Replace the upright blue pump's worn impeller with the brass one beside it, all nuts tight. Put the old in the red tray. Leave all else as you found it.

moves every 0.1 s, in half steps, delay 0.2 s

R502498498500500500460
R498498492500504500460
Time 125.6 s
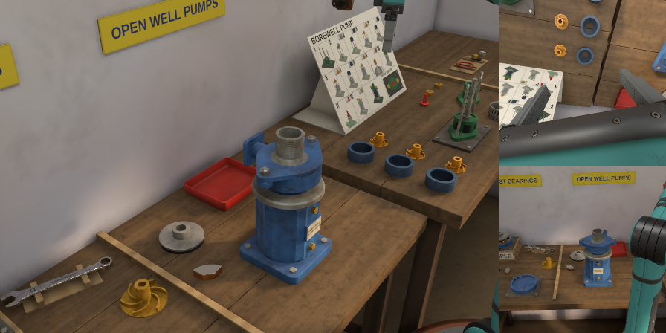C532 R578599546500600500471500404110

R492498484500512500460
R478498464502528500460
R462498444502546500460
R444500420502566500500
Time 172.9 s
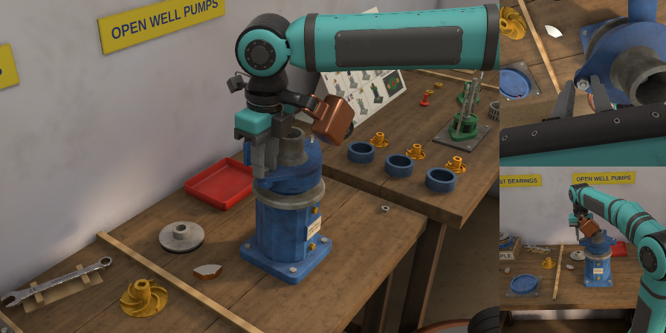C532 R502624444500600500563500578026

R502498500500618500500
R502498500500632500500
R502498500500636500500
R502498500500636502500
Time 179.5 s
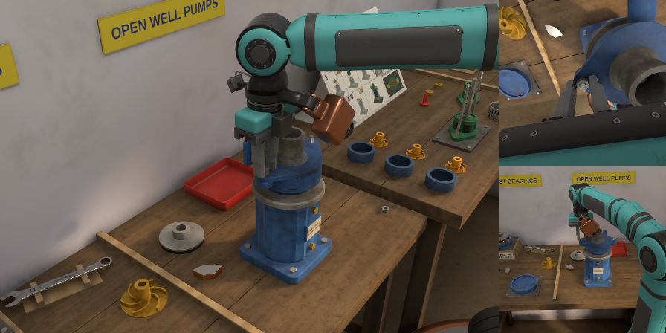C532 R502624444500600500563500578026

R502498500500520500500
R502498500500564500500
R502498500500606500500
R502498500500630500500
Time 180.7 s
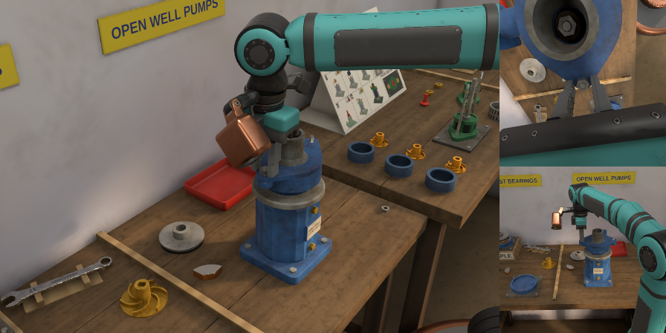C532 R502624444500600500572500431026

R502498498500636502500
R502498498500638502500
R502498500500638500500
R502498500500638500500
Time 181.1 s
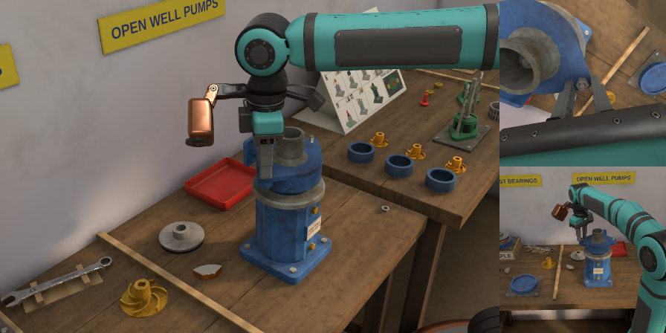C532 R502624444500600500498500400026

R502498500500636500500
R502498500500636500500
R502498500500636500500
R502498500502638500500
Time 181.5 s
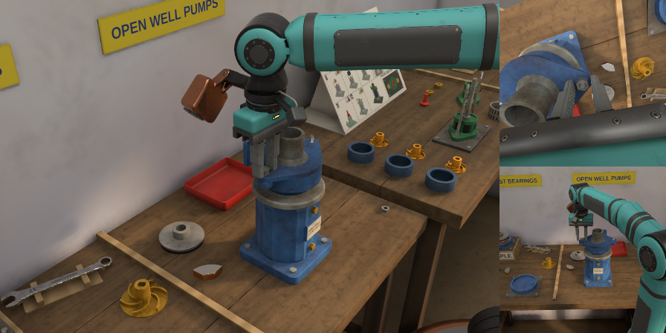C532 R502624444500600500432500427026

R502498498502638500500
R502498498502638500500
R502498498500636500500
R500498500500636500500
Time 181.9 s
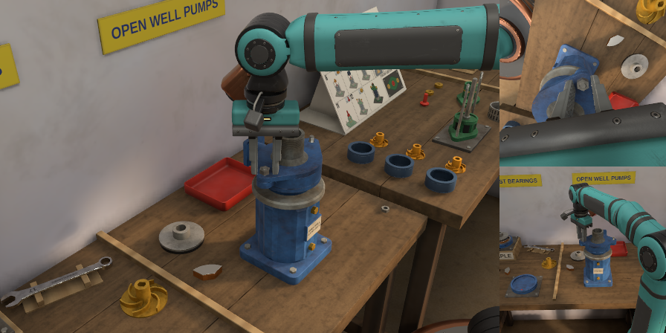C532 R502624444500600500401500511026

R500498500500636500500
R502498500500624500500
R502498500500582500500
R502498500500540500474
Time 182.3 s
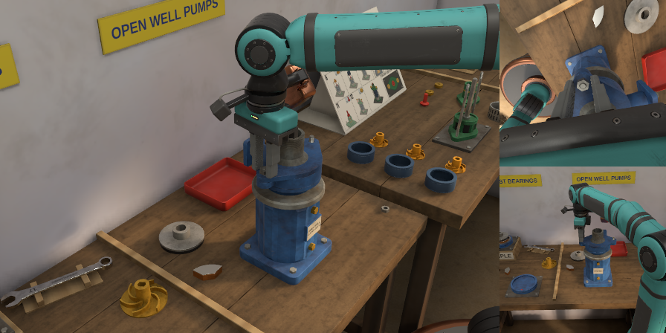C532 R502624444500600500433500574026

hold
hold
hold
R502498498500486500500
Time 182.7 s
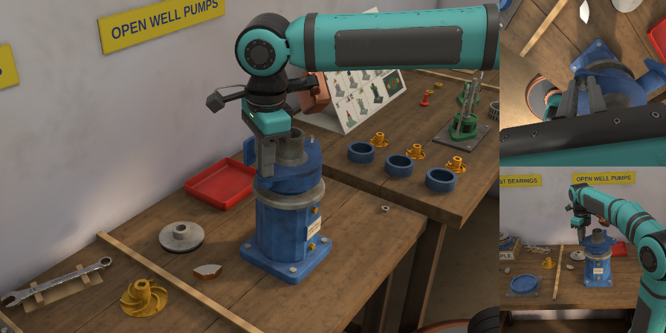C532 R502624444500600500464500593016

R502498498500444500500
R502498498500400500500
R502498500500374500500
R502498500500366500500
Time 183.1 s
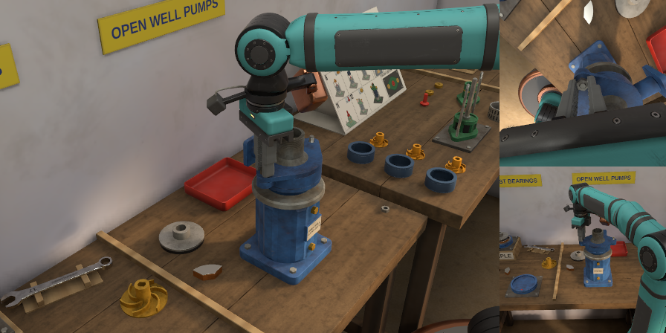C532 R502624444500600500448500585016

R502498500500364500500
R502498500500362500500
R502498500500362500500
R502498500500362500500
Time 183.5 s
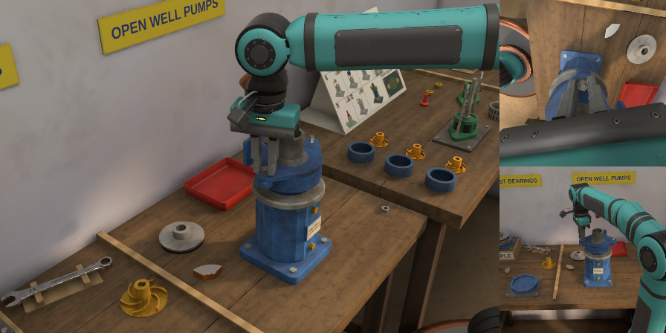C532 R502624444500600500402500521016

R502498500500364500500
R502498500500364500500
R502498500500364500500
R502498500500362500500
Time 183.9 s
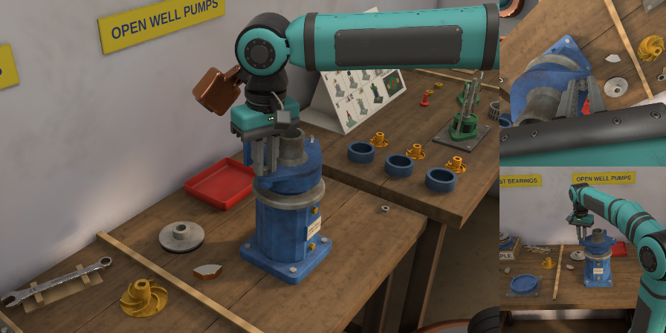C532 R502624444500600500418500442016

R502498498500362500500
R502498498500362500500
R502498498500364500500
R502498500500364500500
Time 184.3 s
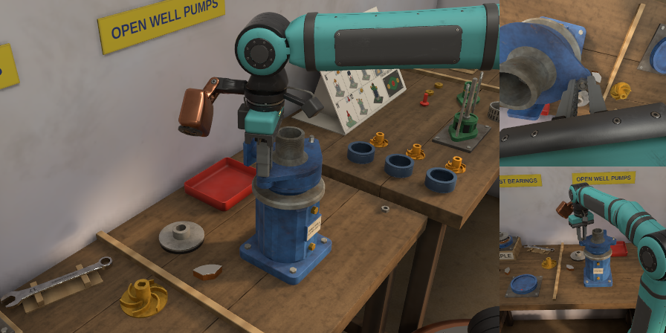C532 R502624444500600500488500401016

R502498500500364500500
R502498500500362500500
R502498498500362500500
R502498498500362500500
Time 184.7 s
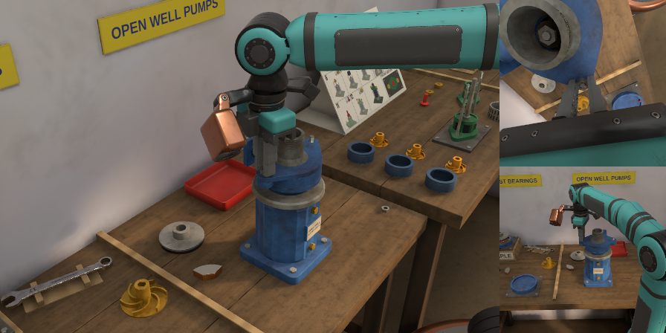C532 R502624444500600500565500424016

R502498498500364500500
R502498498500364500500
R502498498500364500500
R502498498500362500500
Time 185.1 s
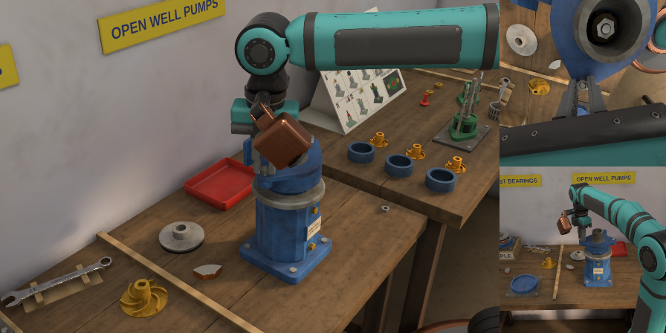C532 R502624444500600500600500497016

R502498498500370500500
R502498498500408500500
hold
hold
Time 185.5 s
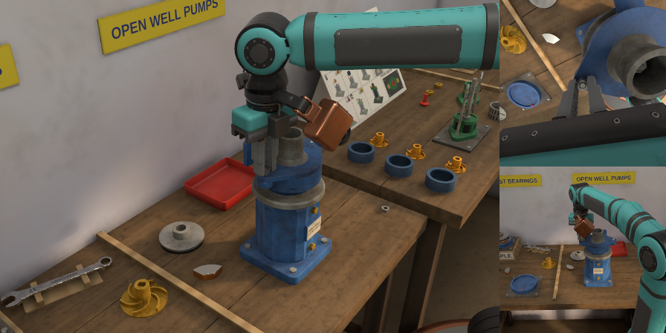C532 R502624444500600500572500570016

hold
R502498498500500500500
hold
R502498498500500500510
hold
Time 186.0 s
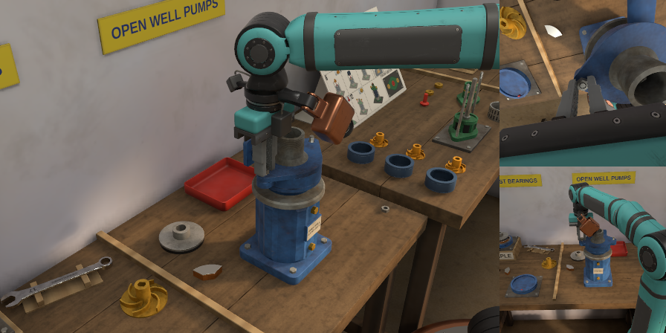C532 R502624444500600500562500578016

hold
hold
R502498500500508500500
R502498500500548500500
R502498500500590500500
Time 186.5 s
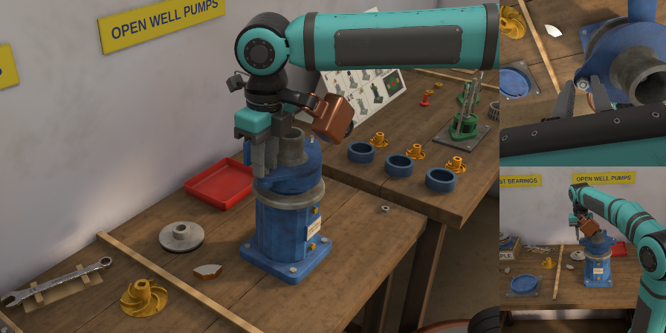C532 R502624444500600500562500578026

R502498500500622502500
R502498500500634502500
R502496500500638502500
R502498500500638500500
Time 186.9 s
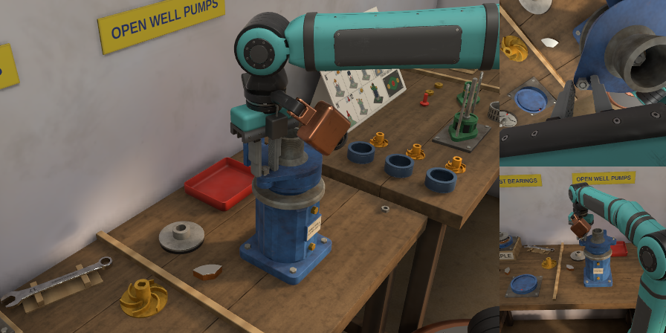C532 R502624444500600500584500554026

R502498500500638500500
R502498500500636502500
R502498500500636502500
R502498498500636502500
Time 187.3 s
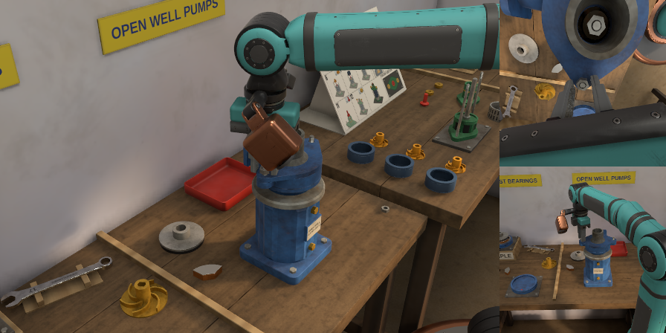C532 R502624444500600500593500464026

R502498498500638502500
R502498498500638502500
R502496500500638502500
R502498500500636502500
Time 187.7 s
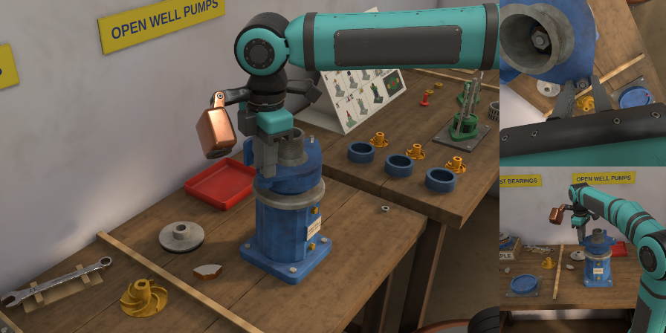C532 R502624444500600500537500407026

R502498500500636500500
R502498500500636500500
R502498500500638500500
R502498500500638500500
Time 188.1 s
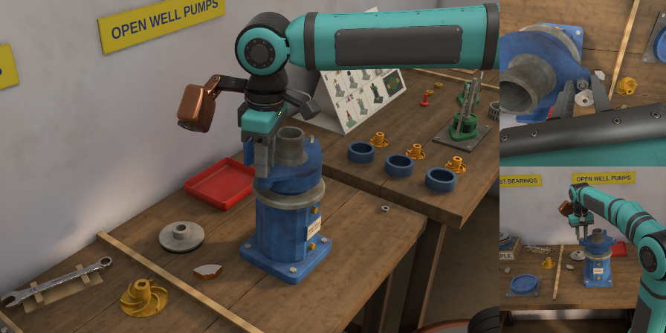C532 R502624444500600500456500410026

R502498498500638500500
R502498498500636500500
R502498498502636500500
R502498500502636500500
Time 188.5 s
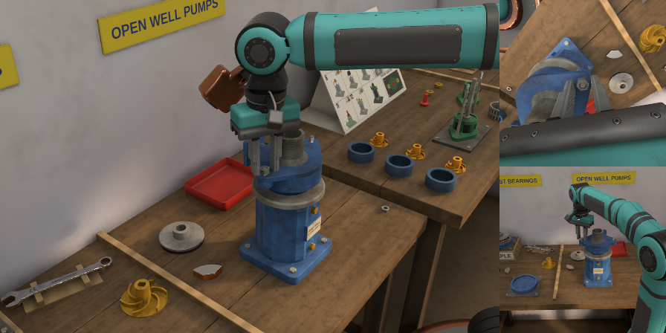C532 R502624444500600500404500472026

R502498500500638500500
R502498500500638500500
R502498500500634500500
R500498500500600500500
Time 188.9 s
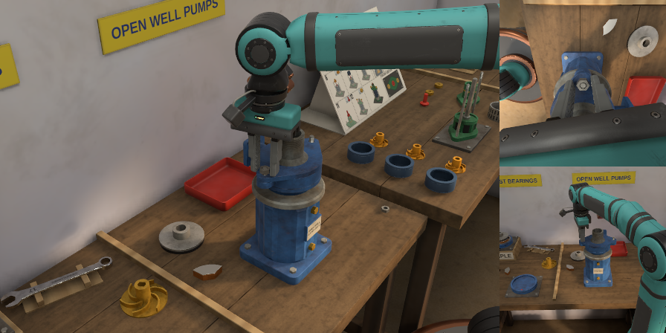C532 R502624444500600500410500543026

R500498500500554500474
hold
hold
hold
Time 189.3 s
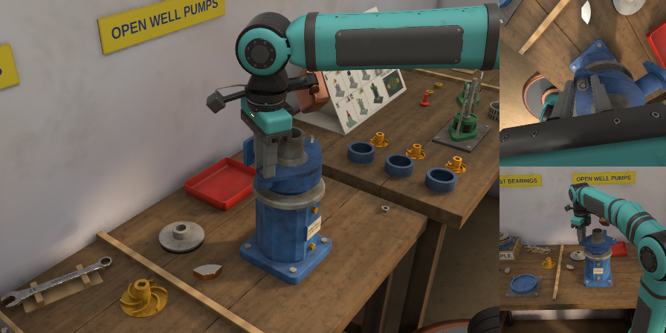C532 R502624444500600500463499593018

R502498500500498500500
R502498500500464500500
R502498500500418500500
R502498500500382500500
R502498500500368500500
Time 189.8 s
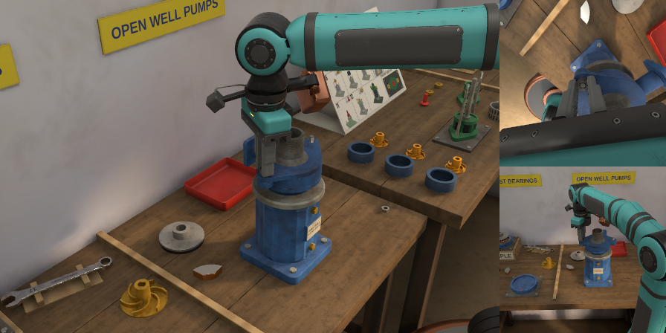C532 R502624444500600500463499593016

R502498500500364500500
R502496500500362500500
R502496500502362500500
R502496500502362500500
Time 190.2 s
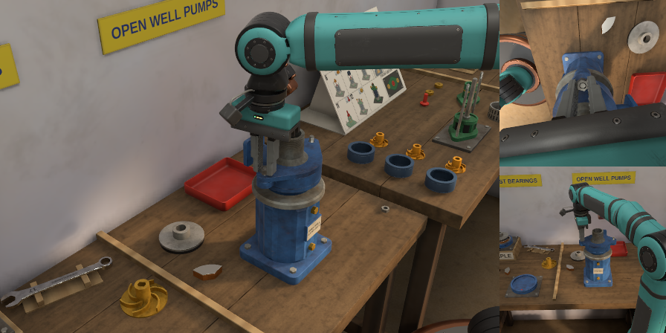C532 R502624444500600500408500539016

R502496500500364500500
R502496500500364500500
R502496500500364500500
R502496500500362500500
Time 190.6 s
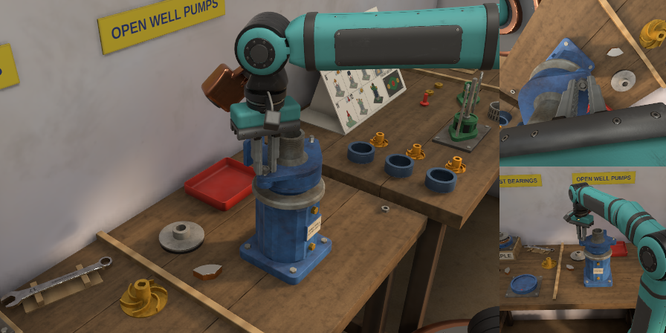C532 R502624444500600500409500458016

R502496500500362500500
R502498500500362500500
R502498500500364500500
R502498500500364500500
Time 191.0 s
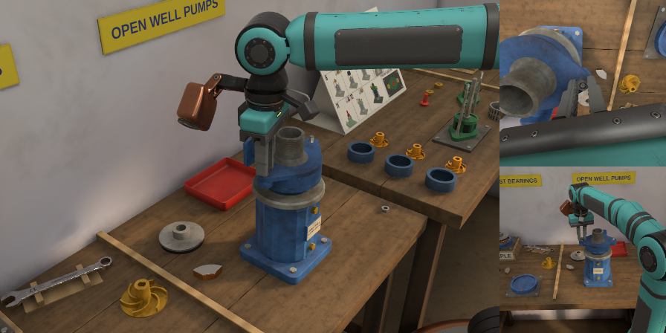C532 R502624444500600500470500405016

R502498498500364500500
R502498498500362500500
R502498498500362500500
R502498498500362500500
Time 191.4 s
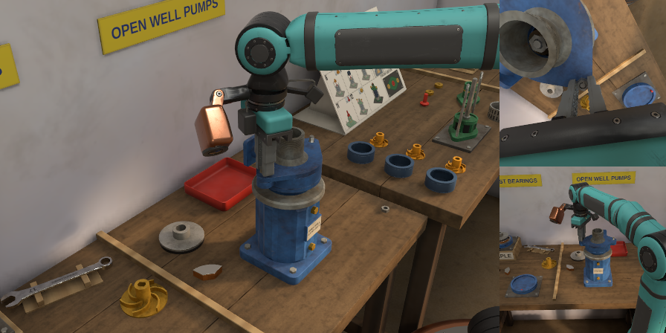C532 R502623444500600500550500413016

R502498498500364500500
R502498498500364500500
R502498498500364500500
R502498498500362500500
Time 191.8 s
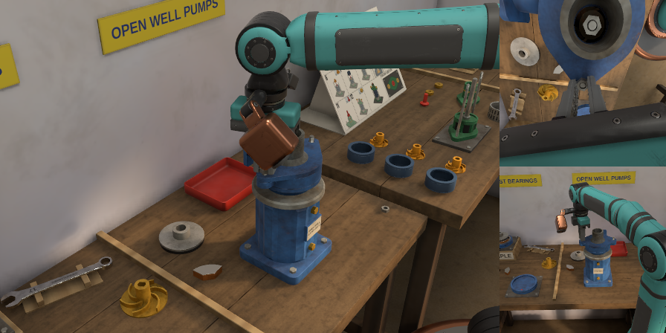C532 R502623444500600500598500478016

R502498498502362500500
R502498498502392500500
R502498498500436500500
hold
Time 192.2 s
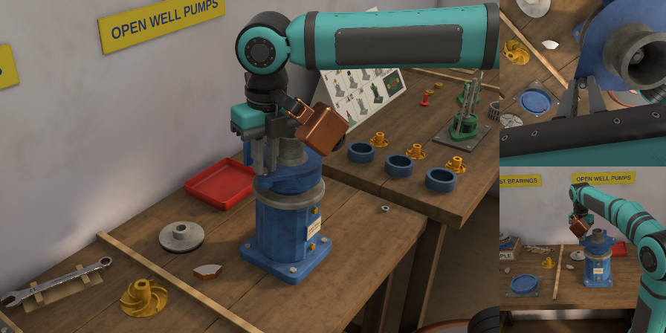C532 R502623444500600500582500558016

hold
hold
R502498498500500500510
hold
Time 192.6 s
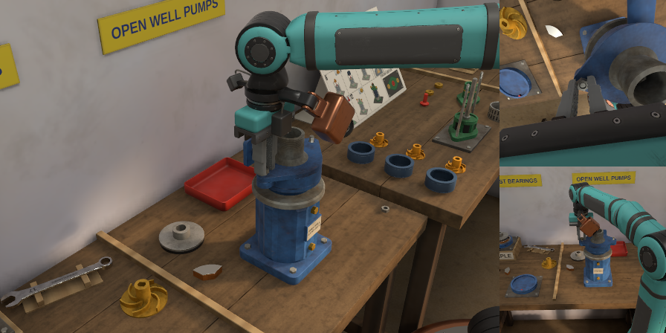C532 R502623444500600500562500578016

hold
R502498500500502500500
hold
R502498500500530500500
R502498500500574500500
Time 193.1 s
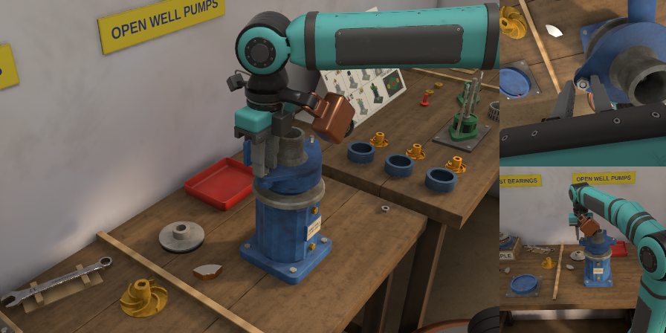C532 R502623444500600500562500578026

R502498500500612500500
R502498500500632500500
R502498500500636500500
R502496498500638500500
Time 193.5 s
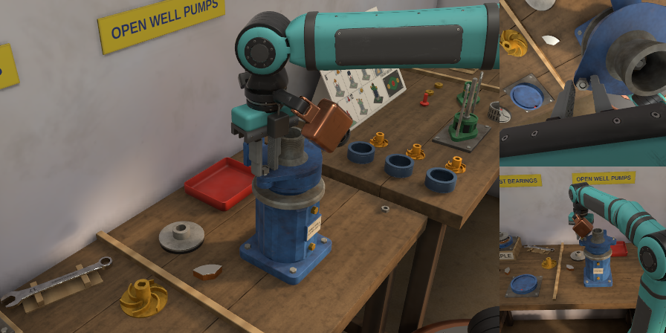C532 R502623444500600500586500552026

R502496498500636502500
R502498500500636502500
R502498500500636502500
R502498500500638502500
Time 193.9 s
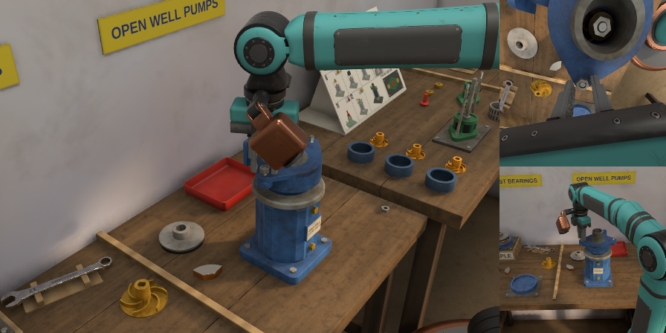C532 R502623444500600500596500472026

R502498500500638502500
R502498500500638502500
R502498500500636502500
R502498498500636502500
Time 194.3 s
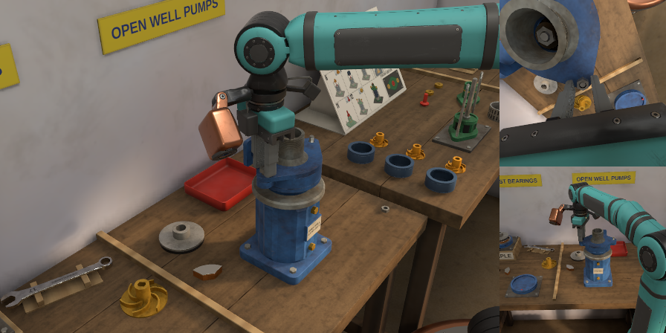C532 R502623444500600500544500410026

R502498498500636500500
R502498498500638500500
R502498500500638500500
R502498500500638502500
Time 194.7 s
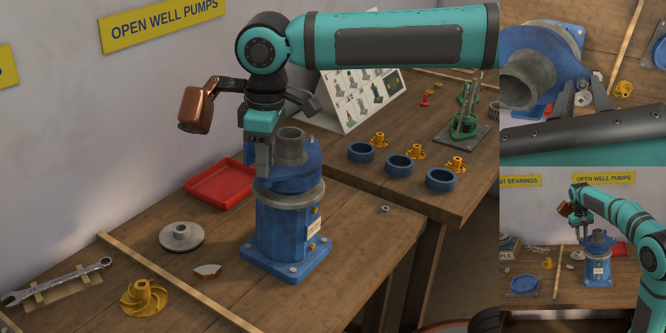C532 R502623444500600500464500407026

R502498500500636500500
R502498500500636500500
R502498500500636500500
R502498498502638500500
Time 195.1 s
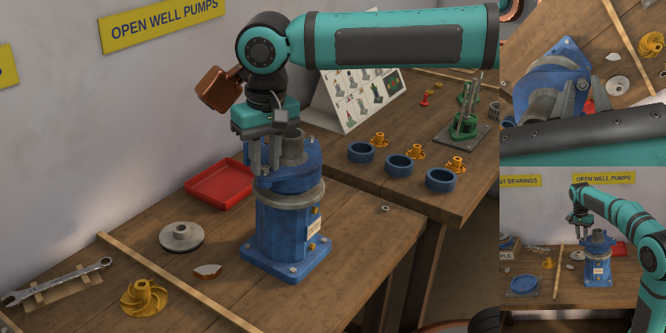C532 R502623444500600500407500464026

R502498498500638500500
R502498498500638500500
R502498500500636500500
R502498500500616500500
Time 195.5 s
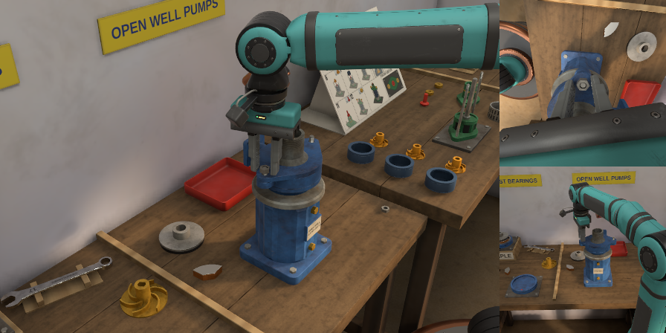C532 R502623444500600500406500535026

R500498500500572500500
R500498500500532500474
hold
hold
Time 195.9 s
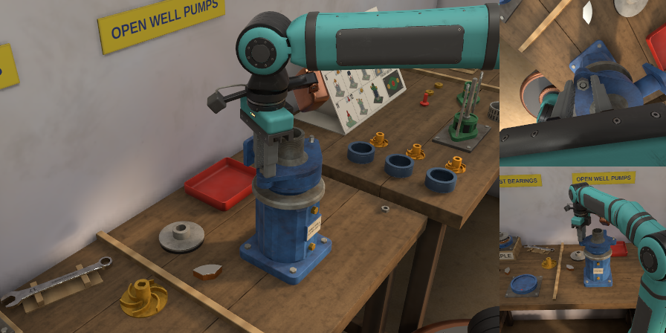C532 R502623444499600500461499592026

hold
R502496500500478500500
R502496500500436498500
R502496500500396498500
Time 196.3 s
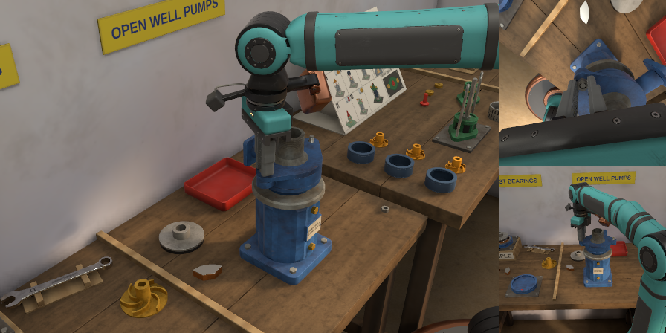C532 R502623444499600501464499593016

R502496500500372500500
R502496500500366500500
R502496500500364500500
R502496500500364500500
